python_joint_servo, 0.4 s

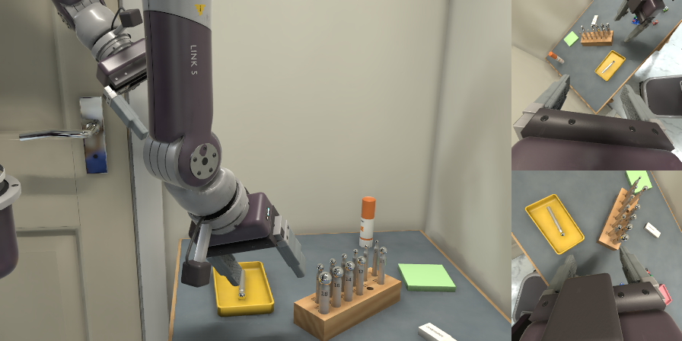R joints 10 12 64 104 -6 -36 -31, 418 -237 907, 58 -4 -81, 36 -89 30, 82. L joints -3 32 4 112 73 42 14, 484 23 1071, 20 -65 -73, -91 16 -39, 94. Torso joints 778. Camera -69 -622 1233, 74 61 -29, 64 -77 0
right.servo_j([0.172, 0.214, 1.120, 1.810, -0.103, -0.627, -0.538])
right.gripper.move(0.082)
left.servo_j([-0.054, 0.556, 0.064, 1.954, 1.273, 0.734, 0.249])
left.gripper.move(0.094)
torso.move(0.778)

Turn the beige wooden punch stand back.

right.servo_j([0.187, 0.271, 1.085, 1.760, -0.006, -0.568, -0.118])
